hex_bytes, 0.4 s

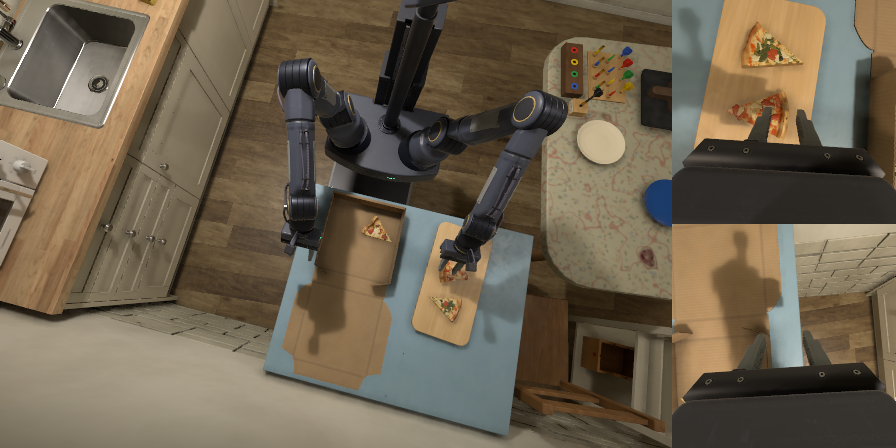R -111 986 99, -11 88 -46, -97 0 24, 53. L 376 1060 57, -12 87 -48, -97 0 24, 35. Base. Camera 1969, 0 98 20, 100 0 0

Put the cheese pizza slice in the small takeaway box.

80080080080080080084A77B7FC8FD8097F8827ADA800800800
